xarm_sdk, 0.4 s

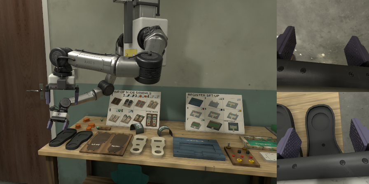R 543 -131 92, 35 54 -77, 86 -50 4, 94. L 517 372 385, 6 -7 -100, -99 13 -6, 94. Base. Camera 548 1230 576, -38 -91 -19, -92 38 1
right.set_servo_cartesian([543.2, -130.9, 91.7, 177.1, -39.8, 61.6])
right.set_gripper_position(850)
left.set_servo_cartesian([517.2, 372.1, 384.7, -176.3, -3.8, -98.0])
left.set_gripper_position(850)
base.move(0.0, 0.0, 0.0)

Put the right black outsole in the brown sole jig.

right.set_servo_cartesian([540.2, -130.4, 70.4, 180.0, -42.1, 56.2])
left.set_servo_cartesian([517.4, 372.1, 385.0, -176.3, -3.8, -98.0])
base.move(-0.1, 0.0, 0.0)
